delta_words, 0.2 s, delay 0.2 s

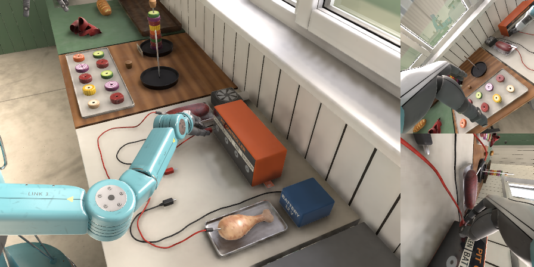R 16 679 800, 72 64 28, -37 0 93, 1, tips 16 36 124, 16 59 125, 6 45 63. L -484 395 1047, 0 100 0, -91 0 -41, 96, tips 15 12 123, 21 -106 124, 4 -106 125. Base. Camera 731, 0 65 76, 100 0 0

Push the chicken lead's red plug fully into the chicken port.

R right 12 away 5 tipaway 0 close 1t504529486i506470485m500500500 L right 0 B500500500
